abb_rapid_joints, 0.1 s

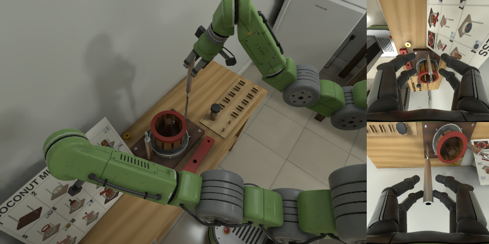R joints -24 16 77 42 103 158 40, 586 -14 401, 35 0 -94, 0 100 0, 31, tips 18 -23 147, 18 23 147, -18 16 145, -18 -15 145. L joints 28 23 70 21 134 152 -84, 572 383 293, 10 -26 -96, 99 2 10, 50, tips 19 33 147, 18 -33 146, -18 -32 147, -18 33 146. Torso joints 735. Base. Camera 291 466 928, 30 -45 -84, -78 -62 5
T_ROB_R: MoveAbsJ [-23.7,16.4,76.9,42.2,102.5,157.8,39.5], vmax, fine, tool0;
T_ROB_R: g_MoveTo 30.8;
T_ROB_R: Set_thumb [18.4,-23.4,146.8];
T_ROB_R: Set_index [18.4,23.4,146.5];
T_ROB_R: Set_middle [-18.4,15.7,145.3];
T_ROB_R: Set_ring [-18.4,-15.3,144.6];
T_ROB_L: MoveAbsJ [28.2,22.6,69.7,21.2,134.5,151.5,-83.7], vmax, fine, tool0;
T_ROB_L: g_MoveTo 50.2;
T_ROB_L: Set_thumb [18.7,33.4,146.5];
T_ROB_L: Set_index [18.4,-32.8,146.5];
T_ROB_L: Set_middle [-18.4,-32.4,146.6];
T_ROB_L: Set_ring [-18.4,33.1,146.5];
Set_torso [735.4];
Set_base [0.0,0.0,0.0];

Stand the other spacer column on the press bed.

T_ROB_R: MoveAbsJ [-23.7,16.4,77.0,42.2,102.5,157.9,39.5], vmax, fine, tool0;
T_ROB_R: Set_thumb [18.4,-22.7,146.9];
T_ROB_R: Set_index [18.4,22.6,147.3];
T_ROB_R: Set_middle [-18.4,-0.3,138.3];
T_ROB_R: Set_ring [-18.4,0.5,137.8];
T_ROB_L: g_MoveTo 49.8;
T_ROB_L: Set_thumb [18.7,33.1,146.5];
T_ROB_L: Set_index [18.4,-33.1,146.5];
T_ROB_L: Set_middle [-18.4,-32.8,146.7];
T_ROB_L: Set_ring [-18.4,33.4,146.5];
Set_base [0.0,-0.1,0.0];
